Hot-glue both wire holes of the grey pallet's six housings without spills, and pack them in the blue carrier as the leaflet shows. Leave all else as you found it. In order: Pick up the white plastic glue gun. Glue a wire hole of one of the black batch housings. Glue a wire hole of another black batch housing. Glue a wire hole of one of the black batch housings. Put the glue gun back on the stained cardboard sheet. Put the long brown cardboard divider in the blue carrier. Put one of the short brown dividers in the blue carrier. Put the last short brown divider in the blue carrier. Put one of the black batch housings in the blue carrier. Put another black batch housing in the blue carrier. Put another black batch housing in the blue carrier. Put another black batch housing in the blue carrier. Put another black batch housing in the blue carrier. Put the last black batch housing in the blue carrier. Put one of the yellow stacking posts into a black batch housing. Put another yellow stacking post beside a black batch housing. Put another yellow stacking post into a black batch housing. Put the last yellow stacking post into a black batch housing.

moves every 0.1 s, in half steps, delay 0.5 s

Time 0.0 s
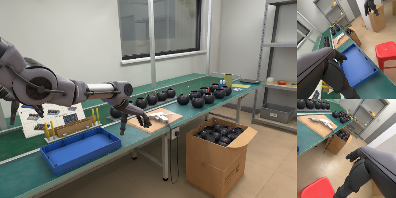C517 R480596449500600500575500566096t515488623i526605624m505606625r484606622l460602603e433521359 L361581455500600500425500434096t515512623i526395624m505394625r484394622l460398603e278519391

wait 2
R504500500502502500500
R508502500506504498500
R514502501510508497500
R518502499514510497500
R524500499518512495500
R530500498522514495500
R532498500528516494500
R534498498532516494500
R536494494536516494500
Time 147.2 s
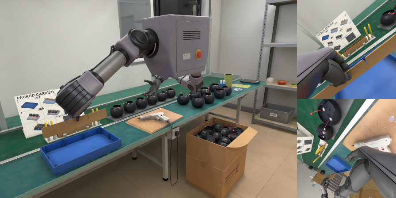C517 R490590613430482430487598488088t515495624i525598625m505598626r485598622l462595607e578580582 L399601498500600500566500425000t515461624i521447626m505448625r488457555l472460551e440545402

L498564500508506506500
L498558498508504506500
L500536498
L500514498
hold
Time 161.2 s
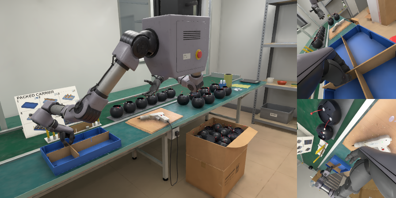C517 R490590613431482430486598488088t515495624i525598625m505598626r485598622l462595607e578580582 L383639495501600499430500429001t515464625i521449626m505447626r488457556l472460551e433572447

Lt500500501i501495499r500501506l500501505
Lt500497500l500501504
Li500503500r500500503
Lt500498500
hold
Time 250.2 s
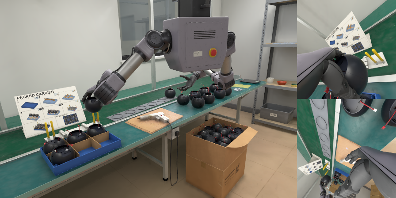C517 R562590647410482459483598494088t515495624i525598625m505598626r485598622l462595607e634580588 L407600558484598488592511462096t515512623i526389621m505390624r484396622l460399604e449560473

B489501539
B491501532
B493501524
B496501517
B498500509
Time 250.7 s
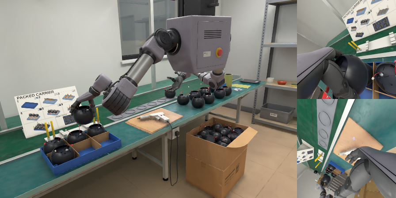C517 R535590635422482439485598490088t515495624i525598625m505598626r485598622l462595607e619580594 L406600512487598485598511485096t515512623i526389621m505390624r484396622l460399604e467560438

hold
hold
hold
hold
Lt500468502i498530506r500506501
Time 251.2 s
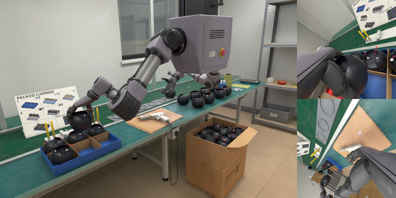C517 R524590627430482431486598488088t515495624i525598625m505598626r485598622l462595607e611580596 L409600489489598483599511497096t515512623i526389621m505390624r484396623l460399604e478560424

hold
hold
L500526498
L502554496
L506568496
L504566494
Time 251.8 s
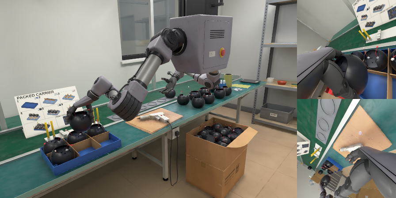C517 R524590627430482431486598488088t515495624i525598625m505598626r485598622l462595607e611580596 L409600489489598483599511497096t515512623i526389621m505390624r484396623l460399604e478560424

L500566494
L502564496
L502566496t500469502i498531506r500507502
L502564494
L502560496
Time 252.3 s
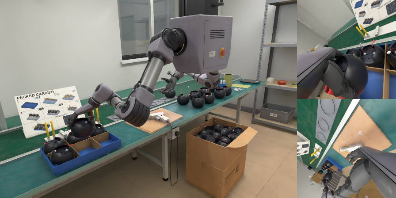C517 R524590627430482431486598489088t515495624i525598625m505598626r485598622l462595607e611580596 L409609489489598483599510497096t515512623i526389621m505390624r484396622l460399604e486569428

L502556500
L500542500
L500528500
hold
L500504500
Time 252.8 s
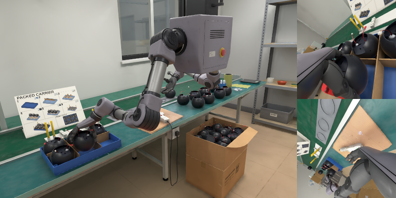C517 R524590627430482431486598489088t515495624i525598625m505598626r485598622l462595607e611580596 L410627487489598483599511497096t515512623i526390622m505390624r484396623l460399604e496578434

hold
hold
L500504500t500485503i499515504m500508501r500503501
Lt501500500i500500501m500500501r500501500
Lt500501500i500499500m500499500r500499500
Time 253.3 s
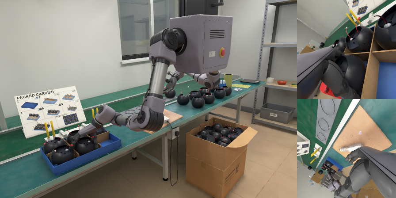C517 R523590627430482431486598488088t515495624i525598625m505598626r485598622l462595607e611580596 L410637487488598483599511497096t515512623i526390622m505390624r484396623l460399604e500581439

Li500501500m500499499l500499499
Lt500499501i500501500r500498499l500498499
Li500498498m500498498
Lt501498501i501495496m500494497r499494497l499495497
Lt501499500i501494495m500495497r499492496l499495497
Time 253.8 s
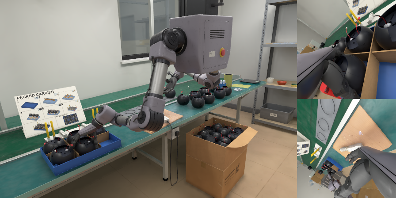C517 R524590627430482431486598488088t515495624i525598625m505598626r485598622l462595607e611580596 L410637487488598482599512497096t516513622i527387621m505389624r484396623l460399604e500582439

Lt500500499i501494493r499491495
Lt500499499i501494493m500496498r499493496
Li501493492r499495497
Lt500499500i500497495
Li500498498r500497499
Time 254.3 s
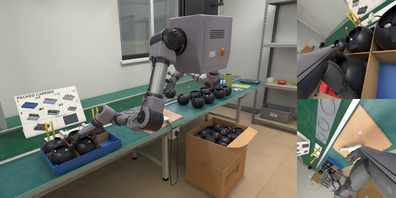C517 R523590627430482431486598488088t515495624i525598625m505598626r485598622l462595607e611580596 L410637487488598483599511497096t515519620i527384620m505387622r484393621l460395601e500581439

Li500500501r500498500
Li500502503m500499500r500499501
L498498496500498500500
Li500503503r500500501
Li500503502
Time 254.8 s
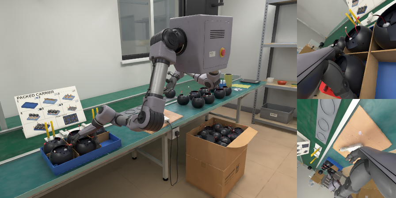C517 R524590627430482431486598488088t515495624i525598625m505598626r485598622l462595607e611580596 L410638487489598483599511497096t516518620i528379612m505384620r483385616l459392600e500582439

Li500503502m500499500r500500499
Li500502502m500499500r500500499
Li500502502m500499500
L500502496i500503502m500499500
hold
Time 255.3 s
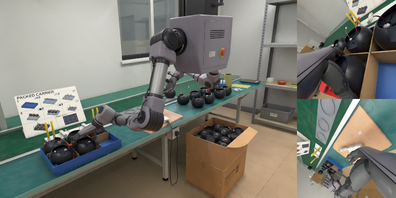C517 R524590627430482431486598489088t515495624i525598625m505598626r485598622l462595607e611580596 L410638487488598483599511497096t516517620i527381616m505384620r483386618l459392600e500581439

Li500503502m500499500r500499500
Lr500500501
Li500503502
hold
Li500504501
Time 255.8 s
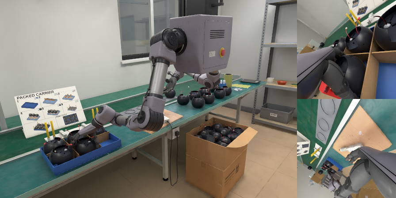C517 R524590627430482431486598489088t515495624i525598625m505598626r485598622l462595607e611580596 L410637487488598483599512497096t516517620i527382617m505385620r483387618l459392600e500581439

hold
Lr500499499
hold
Lm500498499
hold
hold
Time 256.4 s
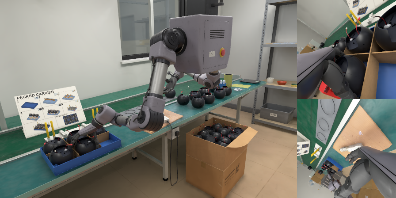C517 R523590627430482431486598489088t515495624i525598625m505598626r485598622l462595607e611580596 L410637487488598483599512497096t516517620i527383618m505385621r483388619l459392600e500581439

Li500504502r500498500
hold
hold
hold
hold
Lr500500499
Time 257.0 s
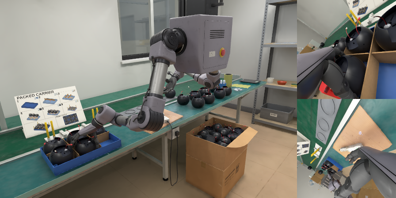C517 R523590627430482431486598489088t515495624i525598625m505598626r485598622l462595607e611580596 L410637487488598483599512497096t516517620i527383618m505385620r483388618l459392600e500581439

Li500505502
hold
Lr500501501
Lm500497500r500502501
hold
hold
hold
Lm500497499
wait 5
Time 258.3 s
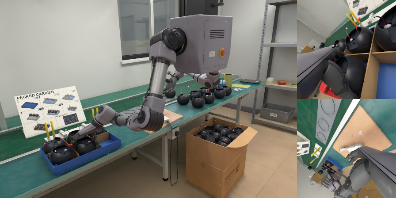C517 R523590627430482431486598489088t515495624i525598625m505598626r485598622l462595607e611580596 L410637487488598483599512497096t516517620i527384618m505385621r483389619l459392600e500581439

hold
L502460498t499504498i500499499m500492495r500496498l499497497
L504420502498502496500t499509497i501494496m500488492r499492495l499496497
L505424524498516498500i501491494m500494495
L515448551500530498500t500504498i501495496m500501499l499497497
L525470578500544498500i500499499m500504502l499497497
L528486592500554500500i500501501m500504503
L528494596500556500500i500502502
L530494596500556500500i500503502
L530494600502558500500i500503503m500501501
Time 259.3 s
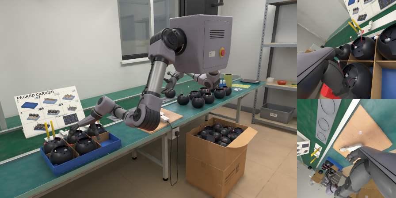C517 R523590626430482431486598488088t515495624i525598625m505598626r485598622l462595607e611580596 L410625489488598483599511492096t515525617i528379614m505375614r483382614l458390597e496578434

L528494598502558498500i500502502
L528492600502560498500
L528492598502558500500
L530494598502558500500
L530494598500558498500
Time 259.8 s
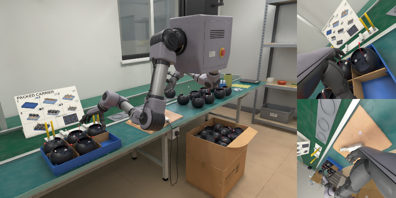C517 R523590627430482431486598488088t515495624i525598625m505598626r485598622l462595607e611580596 L419621516481598491581511442096t515524617i528380615m505380617r483381614l458389597e502585445

L528494598500558498500
L526494600502558498500
L526494598502558498500
L528492598500558498500
L528492600500558498500
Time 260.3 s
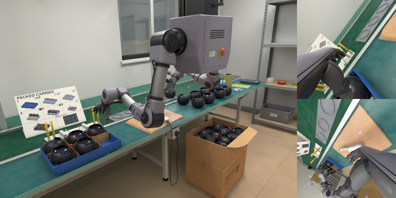C517 R524590627430482431486598488088t515495624i525598625m505598626r485598622l462595607e611580596 L426619543479598502539511408096t515524617i527381617m505381618r483381614l458389597e502590463

L528494600500558498500
L526494596500556500500
L526494596500556500500
L526492598500556498500
L524492592500554498500
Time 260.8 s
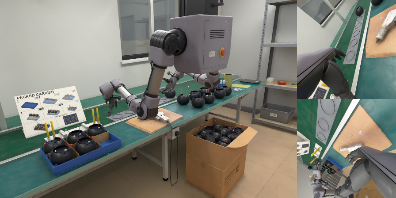C517 R523590627430482431486598488088t515495624i525598625m505598626r485598622l462595607e611580596 L434617571484598512485510402096t515524617i527382617m505381618r483381614l458389597e496589487

L517494555502534500500
L507498516
hold
hold
B501500499
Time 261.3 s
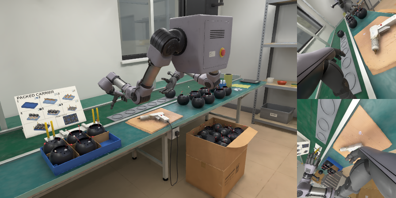C517 R524590627430482431486598488088t515495624i525598625m505598626r485598622l462595607e611580596 L441616595492598518440510420096t515524617i527382617m505381618r483381614l458389597e487577516

B504498494
B511495484
B519492472
B526488461
B532485452
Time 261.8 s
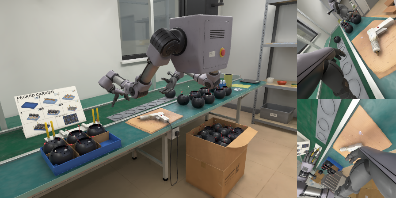C517 R524590627430482431486598488088t515495624i525598625m505598626r485598622l462595607e611580596 L443615602495598520429511430096t515524617i527382617m505381618r483381614l458389597e484570524

B538482443
B543480435
B547477429
B550475425
B551474422
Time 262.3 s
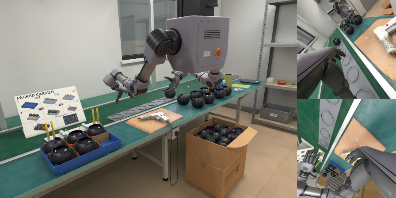C517 R532590640424482438485598490088t515495624i525598625m505598626r485598622l462595607e616580600 L450615623497598520423511437096t515524617i527382617m505381618r483381614l458389597e483570538

B550475423
B550476424
B548476427
B544478433
B541480438
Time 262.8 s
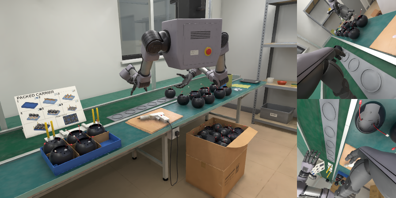C517 R563590672410482460483598494088t515495624i525598625m505598626r485598622l462595607e632580611 L479615677502598520409511459096t515524617i527382617m505381618r483381614l458389597e488570584

B536483446
B530486454
B523490465
B516493476
B509496487
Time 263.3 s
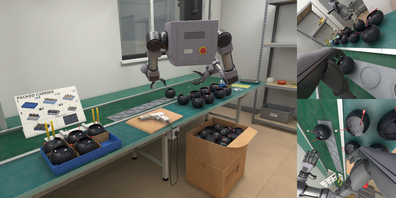C517 R603590696403482486482598499088t515495624i525598625m505598626r485598622l462595607e653580618 L524615724508598519402511486096t515524617i527382617m505381618r483381614l458389597e508570632

L498500500
hold
hold
hold
hold
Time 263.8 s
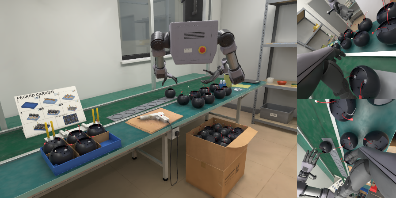C517 R625590703402482500482598501088t515495624i525598625m505598626r485598622l462595607e666580619 L551615742510598517401510500096t515524617i527382617m505381618r483381614l458389597e524570656

L500534500
L498566500
L498580500l499497497
L498574502
L498560500
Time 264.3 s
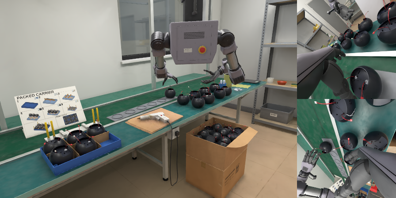C517 R625590703402482500482598501088t515495624i525598625m505598626r485598622l462595607e666580619 L551615742510598518401511500096t515524617i527382617m505381618r483381614l458389597e525570657

L498546500t500498500i500504502m500502501r500502501l501506504
L500530500t500495502i499507504m500505503r501505503
L500518500t500495503
L500510500t500495503i499505503m500505503r500504503
L500504500t500498501i500504502m500505503r500504503
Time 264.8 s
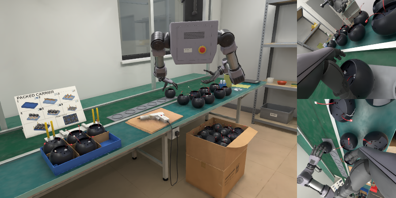C517 R626590703402482500482598501088t515495624i525598625m505598626r485598622l462595607e666580619 L551632742511598517401511500096t515524617i527382617m505381618r483381614l458389597e524568659

Lt500503498i500499500m500504503r500504503
Lt500493502i500507502m500502500r501505503l500499499
Lt500476506i499516504m500505500
Lt500462506i499522505m500509500
Li499520505
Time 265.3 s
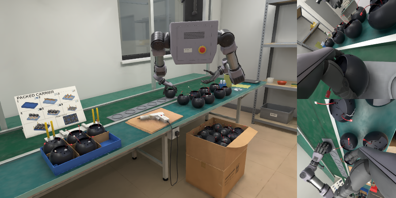C517 R626590703402482500482598501088t515495624i525598625m505598626r485598622l462595607e666580619 L551639742511598518401511500096t515518620i527388621m505387621r483386617l460398603e524566662

Lt502461502i498525506m500513502r500503501l500498499
Li498526506m500514503r500505501l500499500
Lt503463502i498526506
Li498528507
Li498528506m500515502r500506501
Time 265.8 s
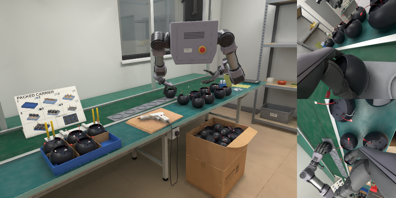C517 R625590703402482500482598501088t515495624i525598625m505598626r485598622l462595607e666580619 L550639742510598518401510500096t514513622i526391622m505391622r484392621l461400604e524566662

L504502500
L504492500
L502476498
L490448495500494498500
L474430492500484500500t500465501i498530507m500517502r500506501
L447442481498468500500
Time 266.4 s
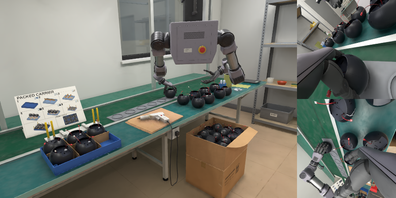C517 R625590703402482500482598501088t515495624i525598625m505598626r485598622l462595607e666580619 L550638742510598518401510500096t515512623i527389622m505390623r484396622l461400604e524566662

L424458471498452500500
L410470464500444500500
L410470464500444500500
L410470464500444498500t500467501i498532507r500507502
L412470466500444500500
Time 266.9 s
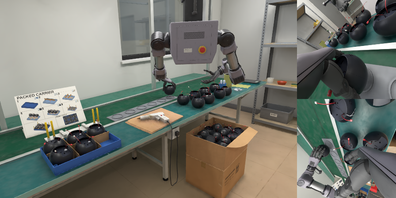C517 R626590703402482500482598501088t515495624i525598625m505598626r485598622l462595607e666580619 L547627741508598519401510491096t516511623i527388621m505389623r484396621l461400604e523572655

L410470466500444500500
L410470468500444500500
L410470468500444500500
L410470466500442500500
L410470466500442502500
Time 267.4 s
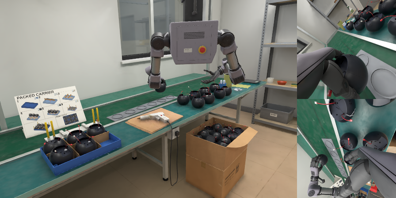C517 R626590703402482500482598501088t515495624i525598625m505598626r485598622l462595607e666580619 L522618731499598520419511442096t516511623i527388621m505389623r484396622l461400604e510586633

L408470466500442502500t499468501i498533507r500506501
L408470468500442500500
L410470468500444500500
L406470468498442502500
L414472471498448502500
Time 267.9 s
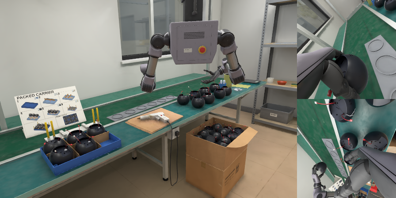C517 R626590703402482500482598501088t515495624i525598625m505598626r485598622l462595607e666580619 L497610722489598516461511409096t516511623i527388621m505389623r484396622l461400604e495588617

L447482483500468502500
hold
hold
hold
hold
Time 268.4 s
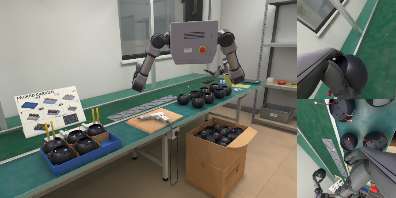C517 R626590703402482500482598501088t515495624i525598625m505598626r485598622l462595607e666580619 L474602713483598509509511401096t515511623i527388621m505389623r484396622l461400604e480584608

hold
L498500498t499469501i497534507r501507502
hold
hold
hold
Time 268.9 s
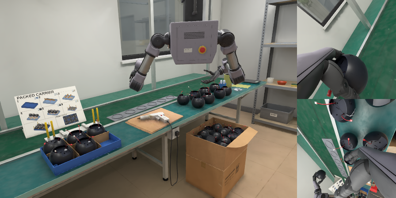C517 R626590703402482500482598501088t515495624i525598625m505598626r485598622l462595607e666580619 L467600711481598506523511403096t515511623i527388621m505389623r484396622l461400604e475581607

hold
B499500504
Lt500470502i497534507r500506501 B499500511
B499500519
B498500527
B498500535
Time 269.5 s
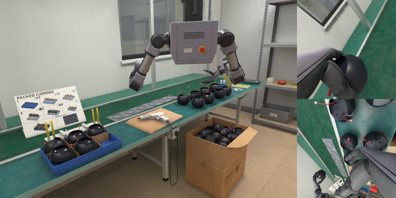C517 R626590703402482500482598501088t515495624i525598625m505598626r485598622l462595607e666580619 L467600710481598506523511403096t515511623i527388621m505389623r484396622l461400604e475581607

B497499542
B497499548
B497499554
B496500559
B496500564
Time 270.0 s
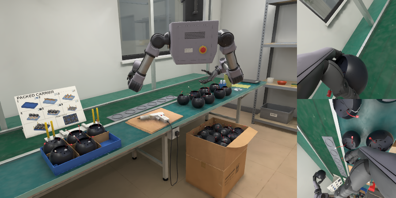C517 R621590704402482496482598501088t515495624i525598625m505598626r485598622l462595607e664580624 L462600706480598506526511404096t515512623i527389621m505389623r484396622l461400604e474581601

B496499570
B495499575
B495499575
B495499578
B495499581
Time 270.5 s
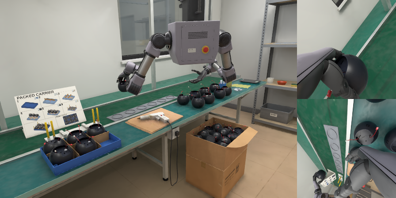C517 R596590710405482476482598497088t515495624i525598625m505598626r485598622l462595607e656580639 L440600679480598502545511412096t515512623i527389622m505390623r484396622l461400604e473581580

Lt501470502i497534506r500506501 B495499583
B495499582
B495499582
B495499581
B495499579
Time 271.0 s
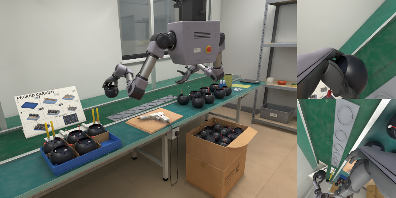C517 R561590709415482450484598492088t515495624i525598625m505598626r485598622l462595607e638580657 L420600636480598496568511428096t515512623i527389622m505390623r484396622l461400604e479581550

B495499576
B495499573
B496499568
B496500563
B496500557
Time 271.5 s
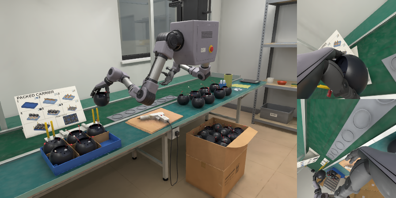C517 R524590697435482426487598487088t515495624i525598625m505598626r485598622l462595607e613580672 L413600583483598490587511452096t515512623i526390622m505390623r484397622l461400604e496581520

B497499551
B497499545
B498500538
B498500531
B498500523
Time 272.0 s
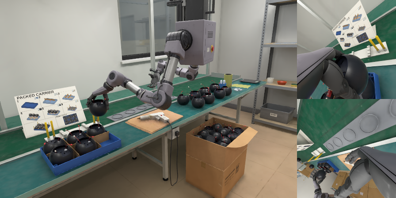C517 R497590677457482412491598484088t515495624i525598625m505598626r485598622l462595607e590580677 L420600538486598486597511478096t515512623i526390622m505390623r484397622l461400604e517581499

B499500516
B500500508
Li497534506m500517502r500507501
hold
hold
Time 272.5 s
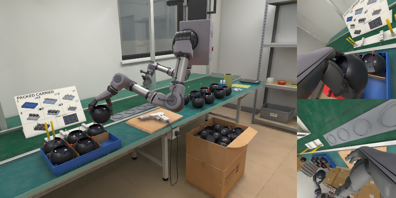C517 R483590662472482406494598483088t515495624i525598625m505598626r485598622l462595607e575580677 L430600512488598484599511494096t515512623i526390622m505390623r484397622l461400604e532581490

hold
L500504500
L500526500
L502552498
L502564498
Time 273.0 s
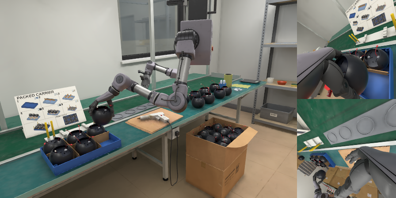C517 R481590659475482405494598483088t515495624i525598625m505598626r485598622l462595607e572580677 L432600508489598483599511497096t515512623i526390622m505390623r484397622l461400604e535581489

L502566498
L500564498
L502562498
L502562498
L502564498
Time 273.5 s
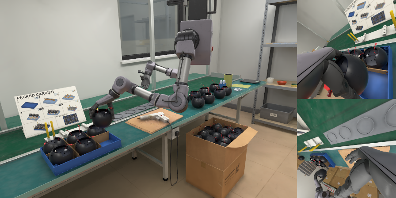C517 R481590659474482405494598483088t515495624i525598625m505598626r485598622l462595607e572580677 L432604508489598483599511497096t516512623i526390622m505390623r484397622l461400604e537583491

L500562500
L500554500
L500542500
L500528500
L500514500500498500500t499470502i497535506r500507502
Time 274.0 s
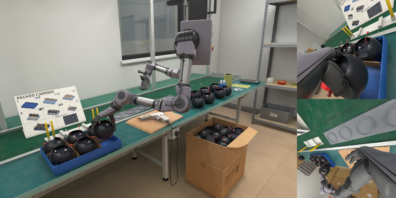C517 R481590659474482405494598483088t515495624i525598625m505598626r485598622l462595607e572580677 L433622507489598483599510497096t516512623i526390622m505390623r484397622l461400604e541586497

hold
L504512498
Lt502469502i497534506r500506501
L504512496t501477503i498524506m500512502r500505501
Lt500492502i499509503m500504501r500502500
